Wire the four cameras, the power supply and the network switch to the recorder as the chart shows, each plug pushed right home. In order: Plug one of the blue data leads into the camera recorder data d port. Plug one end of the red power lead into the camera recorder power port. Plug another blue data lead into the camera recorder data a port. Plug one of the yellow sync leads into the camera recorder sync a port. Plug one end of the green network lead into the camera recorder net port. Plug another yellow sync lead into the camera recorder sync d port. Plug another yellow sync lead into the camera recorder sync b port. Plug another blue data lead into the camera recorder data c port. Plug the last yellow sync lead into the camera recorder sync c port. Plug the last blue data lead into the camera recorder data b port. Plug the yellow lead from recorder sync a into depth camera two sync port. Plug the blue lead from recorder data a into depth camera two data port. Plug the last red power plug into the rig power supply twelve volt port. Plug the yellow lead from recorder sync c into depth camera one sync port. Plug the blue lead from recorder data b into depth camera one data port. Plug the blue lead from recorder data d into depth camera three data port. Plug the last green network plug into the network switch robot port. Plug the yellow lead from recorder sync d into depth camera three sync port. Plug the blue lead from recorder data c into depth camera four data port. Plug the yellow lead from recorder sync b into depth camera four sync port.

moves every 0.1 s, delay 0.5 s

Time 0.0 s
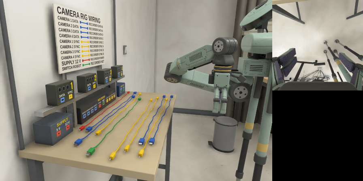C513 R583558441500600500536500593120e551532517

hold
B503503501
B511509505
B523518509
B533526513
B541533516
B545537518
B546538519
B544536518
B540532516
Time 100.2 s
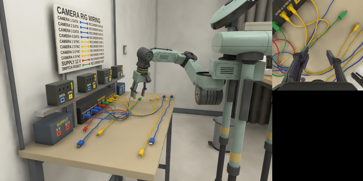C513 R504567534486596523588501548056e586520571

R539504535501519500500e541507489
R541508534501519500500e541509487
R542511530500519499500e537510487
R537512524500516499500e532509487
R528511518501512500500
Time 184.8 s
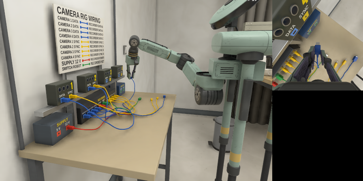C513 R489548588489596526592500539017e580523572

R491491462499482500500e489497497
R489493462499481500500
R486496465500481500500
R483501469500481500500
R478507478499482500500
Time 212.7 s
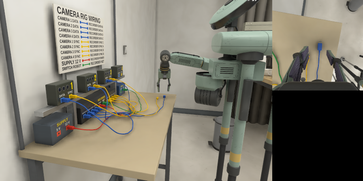C513 R549573593503596527599500489056e635532563

R500507500500500500476
R500514500
R500517500500501500500
R500516501
R500515500e501504500
R500513500
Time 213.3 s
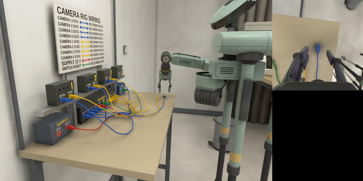C513 R550575594504596527599500486056e636533563

R500508500
hold
hold
R500501500500500500468
hold
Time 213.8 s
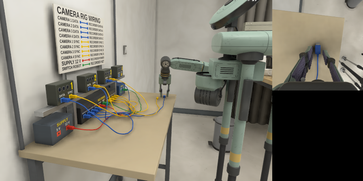C513 R550583594504596527599500485032e636537564

hold
hold
hold
hold
hold
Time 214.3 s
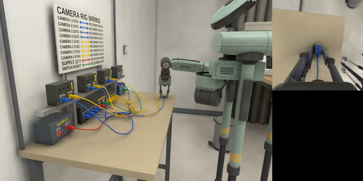C513 R550584594503596527599501485029e637537563

hold
hold
hold
R500490500500499500500
R499479500500497500500
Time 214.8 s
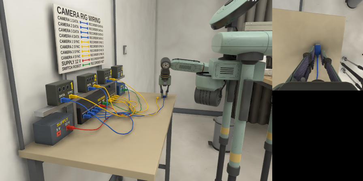C513 R550584594504596527599500485017e637537563

R491470501500491500500
R483468501500485499500e487486504
R478467502500482499500e484485505
R477468502500482500500e485488505
R476470502500481501500
R474472501500481501500
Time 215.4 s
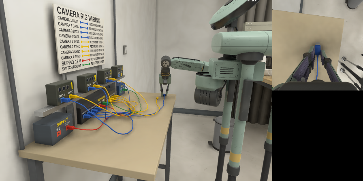C513 R550580594503596527599501487017e637536563

R472475500500482500500
R470476499501482500500
R469478498501481500500e476491506
R467480498500481500500e474491506
R467482498500482501500e473494506
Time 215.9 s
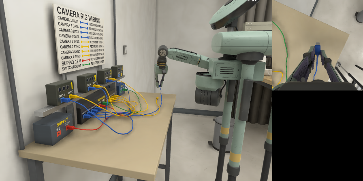C513 R539563595495596527598500519017e628530566

R466482497501482501500e472495505
R467482497501482501500e471494504
R466483497500481500500
R466487498500481500500
R465490499501481501500
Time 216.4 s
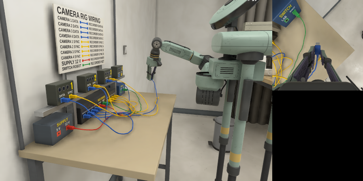C513 R523551594487596523586500551017e615525570

R466496501501482501500
R465501503500482501500e470502501
R467508505500483500500e471505501
R469511505501484500500e474507501
R474512505501486501500e479508501
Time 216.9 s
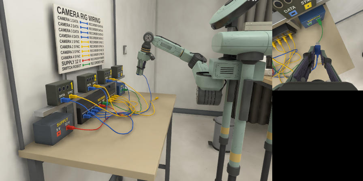C513 R505541593479596517563500578017e598523572

R481509504500490501500
R491505502500495501500
hold
R500500500
hold
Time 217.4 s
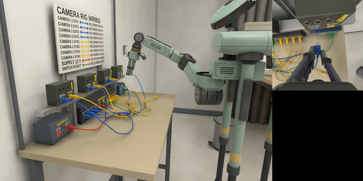C513 R487543595475596509535500594017e581525573

hold
hold
hold
R496500502500499499500
R492500503
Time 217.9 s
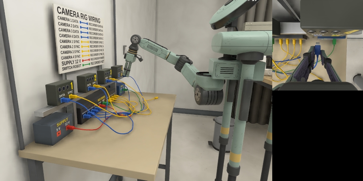C513 R482545596473596507526500597017e577527573

R490500503500500499500
R491500503
R492499503
R492499502
R493500502
R493500502
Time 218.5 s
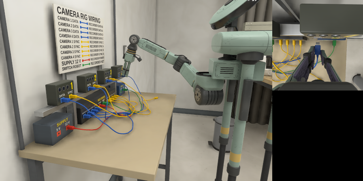C513 R479546596474596506525500597017e575527573

R492500502
R491501502
R492501502
hold
hold
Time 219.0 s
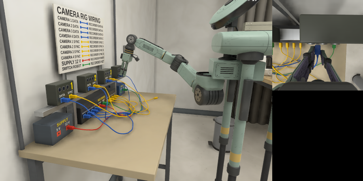C513 R476545597475597506525500597017e569526571

R498501501
R501501500
hold
R501500500
hold
hold
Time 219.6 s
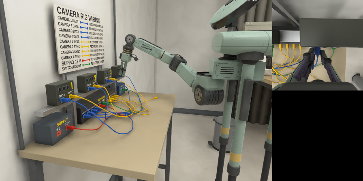C513 R474545598476597506525500597017e567526571

hold
R501500500500500499514
R501500500500500499509
R501500500500500500500
hold
R501499500
R504490498e502492498
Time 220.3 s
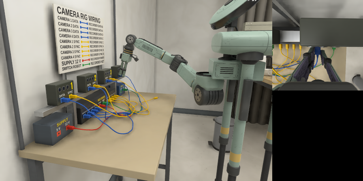C513 R474545598474596507525500597017e568526571

R509481497500501500530e504487497
R518478495500507500500e513486498
R525481494500513500500e522488500
R528487494500517500500e526491501
R528493494500519500500e527493501
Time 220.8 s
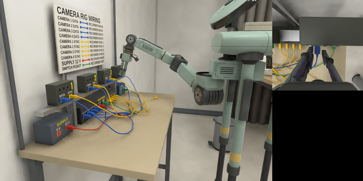C513 R475545598474596507525500597026e569526571

R527496494500519500500
R527496494499519500500
R527496494499519499500
R527497494499519499500
R526496493500518500500
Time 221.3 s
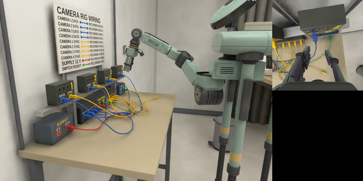C513 R487536595476596512544500590051e577520571

R527496493500519500500
R527496494500519499500e514502500
R526497495499519499500e512504501
R524500495499519499500e511505501
R523502495500518499500
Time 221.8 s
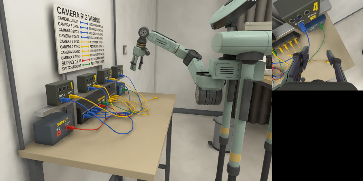C513 R501534592482596520573500568056e590518570

R521505495500519500500
R519507496500519500500
R516511496499519500500
R515514497499519499500e510498497
R512517497500519499500
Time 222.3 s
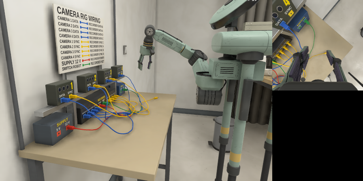C513 R515533589490596525592500539056e599518570

R510520498500519500500
R508524498500519500500
R507526500500519500500
R505526500500518500500e503504501
R504527499500519500500e502503501
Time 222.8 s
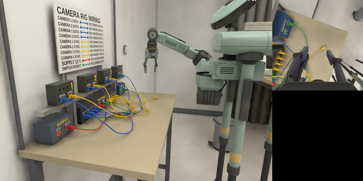C513 R524538587499596527600500505056e606518569

R504527499500519500500e501505502
R505527499500518500500e501507503
R505527499500518500500e501507503
R505527499500519500500e500507503
R505528499500519500500e500506502
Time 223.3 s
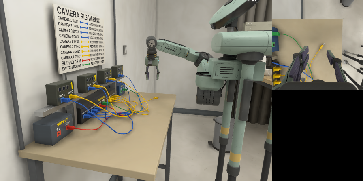C513 R528551586509596526595500470056e609520569

R504526499500518500500e501501500
R503520499500514500500e501493497
R503514499500510501500e502491496
R502508500500505501500
hold
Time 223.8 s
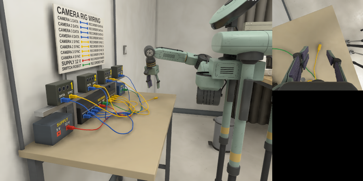C513 R531566586517596522579500438056e609523571

hold
hold
hold
R499506500499502500472
R499513500499503500500
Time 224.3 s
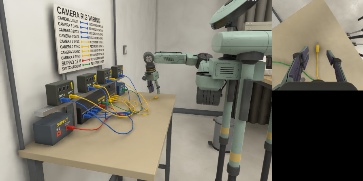C513 R532575585521596519565500424056e609522570

R499517501500503500500
R500517500
R500515500
R500513500
R500508500
hold
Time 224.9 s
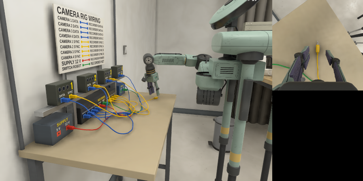C513 R532578585521596517563500423047e609523571

hold
R500500500500500500472
hold
hold
hold
